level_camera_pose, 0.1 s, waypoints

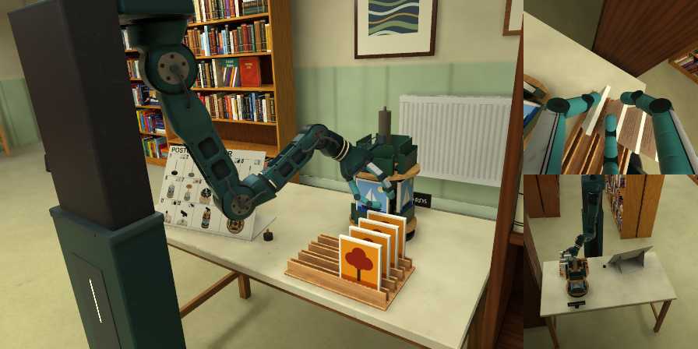R 290 405 929, 55 70 -45, -62 -1 -78, 35, tips 0 -26 152, 22 13 153, -22 13 153. Base. Camera 1333, -3 32 95, 100 8 0
R572601482555570455438499422035t500500500i500500500m500500500 B500500500

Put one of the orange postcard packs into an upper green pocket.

R572615482555570455437500422035i501500500
